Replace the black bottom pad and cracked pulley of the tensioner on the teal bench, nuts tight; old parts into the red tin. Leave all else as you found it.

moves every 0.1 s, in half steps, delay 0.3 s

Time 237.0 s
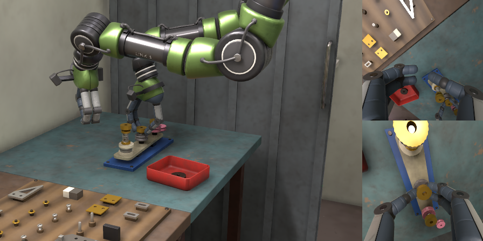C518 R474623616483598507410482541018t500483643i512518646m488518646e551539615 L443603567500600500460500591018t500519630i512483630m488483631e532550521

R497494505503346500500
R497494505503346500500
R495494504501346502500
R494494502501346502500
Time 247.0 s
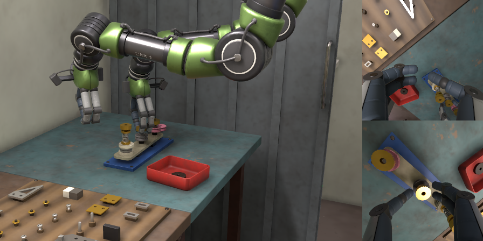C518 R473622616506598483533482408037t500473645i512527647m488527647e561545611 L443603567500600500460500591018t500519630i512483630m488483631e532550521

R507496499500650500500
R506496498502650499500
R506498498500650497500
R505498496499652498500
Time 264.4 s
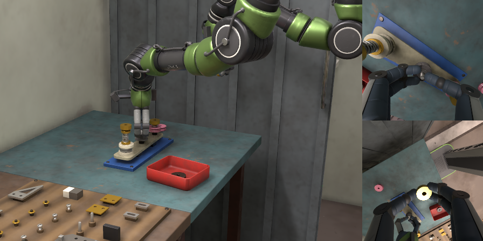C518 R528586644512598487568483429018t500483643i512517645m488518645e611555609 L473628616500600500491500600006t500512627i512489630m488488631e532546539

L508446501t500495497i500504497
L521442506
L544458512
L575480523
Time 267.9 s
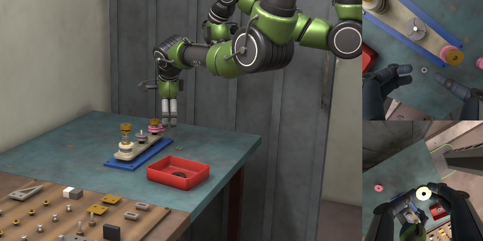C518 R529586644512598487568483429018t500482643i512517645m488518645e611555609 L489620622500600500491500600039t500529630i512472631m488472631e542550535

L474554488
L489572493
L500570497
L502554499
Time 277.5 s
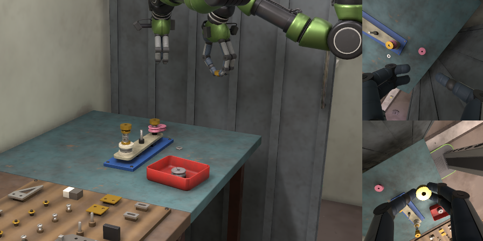C518 R528587644512598487568483429018t500482643i512517645m488518645e611556609 L485587670500600500491500600044t500531629i512470631m488470631e526521576

R502562499e500552500 L500562497e497546503
R500560497e498552501 L502558499e497546503
R500554497e498552501 L503554497e497548503
R502552496e496552501 L503550497e498548501
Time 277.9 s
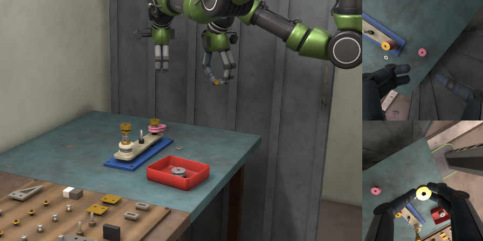C518 R529595644512598487568483429018t500482643i512517645m488518645e611562609 L485594670500600500491500600044t500531629i512470631m488470631e526526576

R503550497e497552500 L502550496e498548501
R503548497e496552501 L502548496e497548503
R502550499e496552501 L500548497e497548503
R500550497e496552501 L500550497e497548503
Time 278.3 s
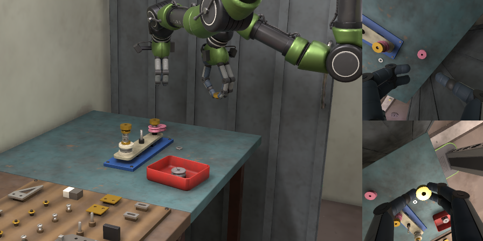C518 R528605644512598487568483429018t500482643i512517645m488518645e611570609 L485604670500600500491500600044t500531629i512470631m488470631e526535576

R500548497e496552501 L500548497e498550501
R500550497e496552501 L502550496e498550501
R500550497e496552501 L502548496e498550501
R502548496e496552501 L503548497e498550501
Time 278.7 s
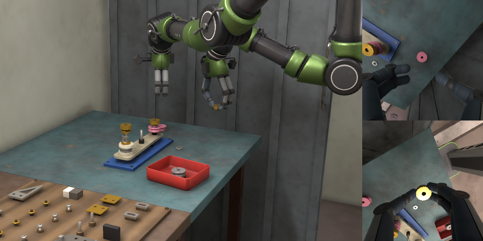C518 R528614644512598487568483429018t500482643i512517645m488518645e611579609 L485613670500600500491500600044t500531629i512470631m488470631e526544576

R502548496e496554501 L503548497e497550503
R502550499e496554501 L503550497e497550503
R502550499e496554501 L500550497e497550503
R502544499e494554502 L500544497e497552500
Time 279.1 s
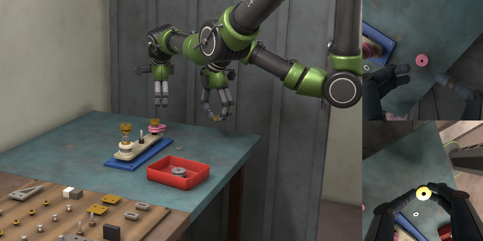C518 R528622644512598487568483429018t500482643i512517645m488518645e611588609 L485622670500600500491500600044t500531629i512470631m488470631e526553576

R500534497e493548504 L500532497e497546500
R500518497e494532502 L502518496e497530500
hold
hold
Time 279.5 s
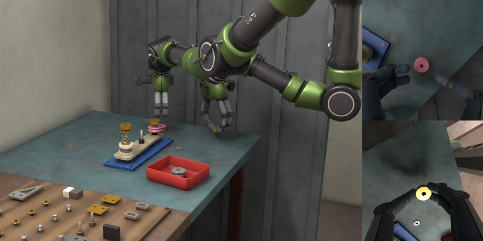C518 R529632644512598487568482429018t500482643i512517645m488518645e611600609 L485631670500600500491500600044t500531629i512470631m488470631e526564576

hold
L502522496
L502542496502500499500
L502550496
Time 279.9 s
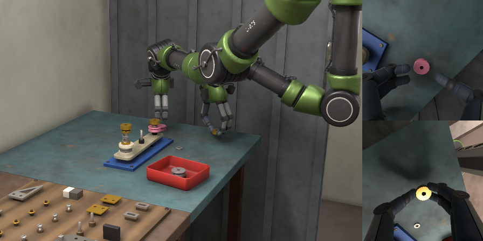C518 R528632644512598487568483429018t500482643i512517645m488518645e611601609 L485632670500600500491500600044t500531629i512470631m488470631e526566576

L503542497
L503526497
hold
hold
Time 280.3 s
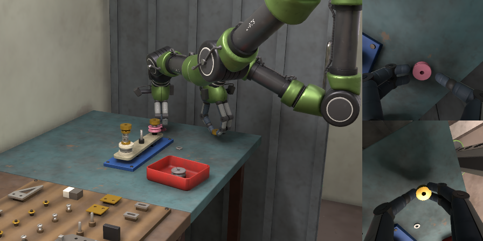C518 R528633644512598487568483429018t500482643i512517645m488518645e611601609 L485638669500600500491500600044t500531629i512470631m488470631e526565576

Lt500496500i500504500m500504500
Li500505500m500505500
Lt500495500i500505500m500505500
Lt500495500i500505500m500505500
Lt500496500i500505500m500505500
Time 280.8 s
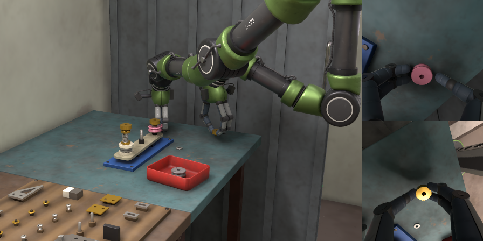C518 R528633644512598487568483429018t500482643i512517645m488518645e611601609 L485641669500600500491500600043t500531629i512471631m488471631e525564577

Lt500496500i500505500m500505500
Lt500499499i500501499m500501499
Lt500496498i500502498m500502498
Lt500493497i500504498m500504498
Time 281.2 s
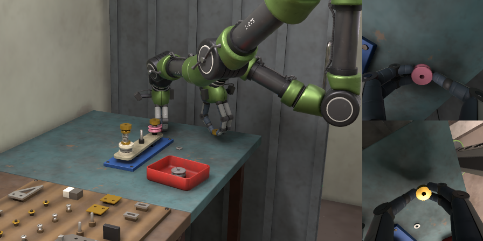C518 R528633644512598487568483429018t500482643i512517645m488518645e611601609 L485641670500600500491500600031t500525629i512477631m488477631e525564577

Lt500493497m500505498
Lt500493497i500505498
Lm500506498
Li500506498
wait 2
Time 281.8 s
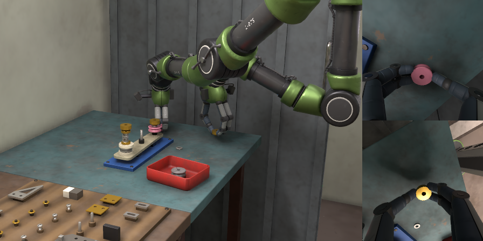C518 R528633644512598487568483429018t500482643i512517645m488518645e611601609 L485641669500600500491500600030t500524628i512477630m488477630e525564577

hold
hold
L500496494
hold
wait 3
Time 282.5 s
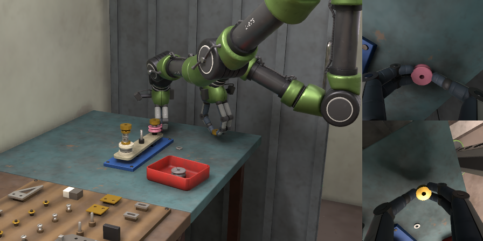C518 R528633644512598487568483429018t500482643i512517645m488518645e611601609 L485641669500600500491500600029t500524628i512477630m488477631e525564577

R502496499 L502496499
R502488499e496490501 L502488499e498484504
R500476497e496476501 L503474497e498472504
R500460497e498460501 L502460496e498456501
R502448496e496450501 L502446496e498448501
R503436497e494448502 L502436496e500446500
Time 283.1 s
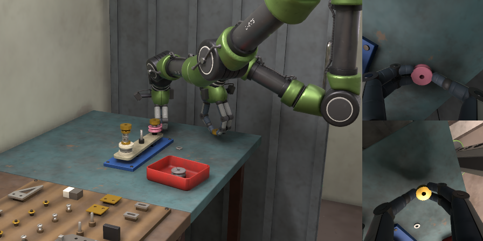C518 R528632644512598487568483429018t500482643i512517645m488518645e611601609 L485641669500600500491500600029t500524628i512477631m488477631e525564577

R503434497e494448502 L502432496e500448500
R500438497e494448502 L502436496e500448500
R500442497e494448502 L502440496e498444501
R500444497e496446501 L500444497e497442503
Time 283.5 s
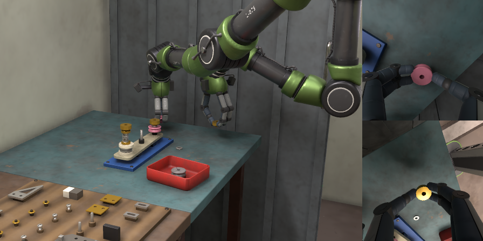C518 R528624644512598487568483429018t500482643i512517645m488518645e611594609 L485632669500600500491500600029t500524628i512477631m488477631e526557577

R500444497e496446501 L500444497e497442503
R502448499e497446500 L500446497e498440504
R502448499e497446500 L502446496e498442504
R503448497e497446500 L503444497e498442504
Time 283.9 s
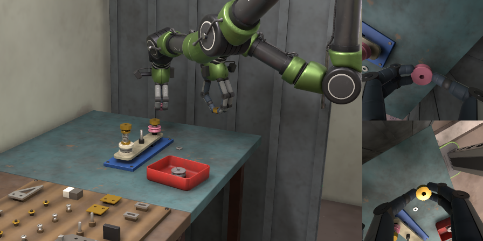C518 R528613644512598487568483429018t500482643i512517645m488518645e610582609 L485621669500600500491500600029t500524628i512477631m488477631e526546576

R502446496e496448501 L503444497e498442504
R502444496e496448501 L503444497e498444501
R500446497e496448501 L502446496e497444503
R500444497e496448501 L502444496e498444501
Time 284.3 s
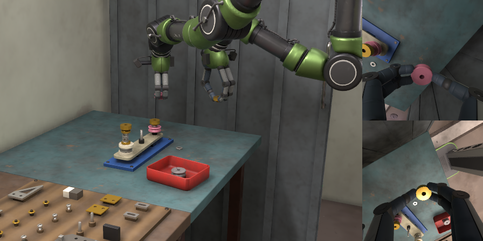C518 R529604644512598487568483429018t500482643i512517645m488518645e610573609 L485612669500600500491500600029t500524628i512477631m488477631e526537576

R500446497e496448501 L502446496e497442503
R500446497e496448501 L502446496e497442503
R500452497e498448501 L502450496e497440505
R502462499e500450500 L500460497e495440507
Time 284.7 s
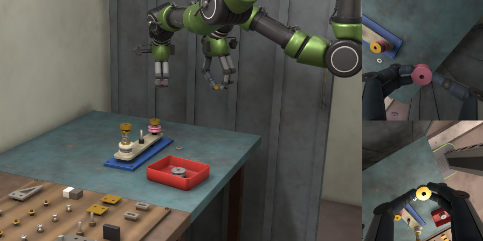C518 R528596644512598487568483429018t500482643i512517645m488518645e610566609 L485604669500600500491500600029t500524628i512477631m488477631e526530576

R503476497e500466500 L502474496e495456507
hold
L502494496
hold
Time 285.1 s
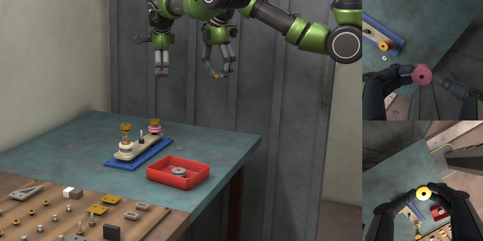C518 R528587644512598487568483429018t500482643i512517645m488518645e611556609 L485595669500600500491500600029t500524628i512477631m488477631e525519577

Lt500495498
hold
hold
L499484480
